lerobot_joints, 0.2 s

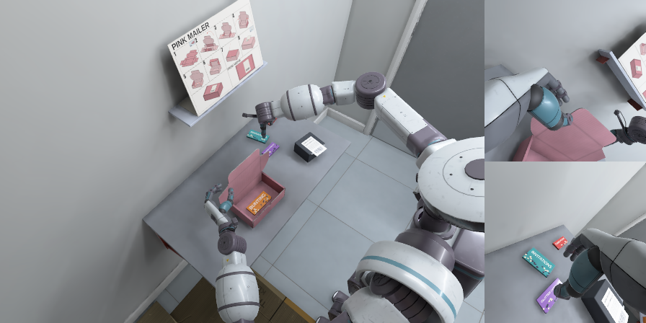R joints 102 32 -109 75 62 -85 114, 844 -277 995, -1 2 -100, 41 -91 -2, 77, tips 21 9 153, 30 107 155, 6 106 154. L joints 38 60 -42 115 6 -15 140, 702 183 1108, 38 -91 -17, -92 -39 0, 30, tips 21 -33 153, 30 -83 155, 6 -83 155. Torso joints 549. Base. Camera 167 591 2212, 42 -41 -81, -75 -66 -5
{"right_j1.pos": 101.9, "right_j2.pos": 32.4, "right_j3.pos": -109.2, "right_j4.pos": 75.3, "right_j5.pos": 61.5, "right_j6.pos": -85.1, "right_j7.pos": 114.4, "right_grip.pos": 65, "right_thumb_x.pos": 21.1, "right_thumb_y.pos": 9.3, "right_thumb_z.pos": 153.2, "right_index_x.pos": 30.3, "right_index_y.pos": 106.8, "right_index_z.pos": 154.7, "right_middle_x.pos": 5.7, "right_middle_y.pos": 106.4, "right_middle_z.pos": 154.3, "left_j1.pos": 37.6, "left_j2.pos": 60.0, "left_j3.pos": -42.5, "left_j4.pos": 114.6, "left_j5.pos": 5.8, "left_j6.pos": -14.6, "left_j7.pos": 139.7, "left_grip.pos": 25, "left_thumb_x.pos": 20.7, "left_thumb_y.pos": -32.7, "left_thumb_z.pos": 153.1, "left_index_x.pos": 30.0, "left_index_y.pos": -82.6, "left_index_z.pos": 154.9, "left_middle_x.pos": 5.6, "left_middle_y.pos": -83.0, "left_middle_z.pos": 154.6, "t1.pos": 549.3, "forward.pos": 0.0, "left.pos": 0.0, "turn_left.pos": 0.0}

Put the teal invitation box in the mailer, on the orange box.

{"right_j1.pos": 100.0, "right_j2.pos": 25.7, "right_j3.pos": -108.3, "right_j4.pos": 60.1, "right_j5.pos": 63.7, "right_j6.pos": -86.2, "right_j7.pos": 114.6, "right_grip.pos": 66, "right_thumb_x.pos": 21.1, "right_thumb_y.pos": 7.8, "right_thumb_z.pos": 153.2, "right_index_x.pos": 30.3, "right_index_y.pos": 107.2, "right_index_z.pos": 154.7, "right_middle_x.pos": 5.7, "right_middle_y.pos": 108.2, "right_middle_z.pos": 154.3, "left_j1.pos": 37.7, "left_j2.pos": 60.2, "left_j3.pos": -42.4, "left_j4.pos": 114.7, "left_j5.pos": 5.8, "left_j6.pos": -14.6, "left_j7.pos": 139.7, "left_grip.pos": 25, "left_thumb_x.pos": 21.0, "left_thumb_y.pos": -33.4, "left_thumb_z.pos": 153.1, "left_index_x.pos": 29.9, "left_index_y.pos": -82.6, "left_index_z.pos": 154.9, "left_middle_x.pos": 5.6, "left_middle_y.pos": -82.4, "left_middle_z.pos": 154.6, "t1.pos": 548.4, "forward.pos": 0.2, "left.pos": 0.0, "turn_left.pos": 0.0}
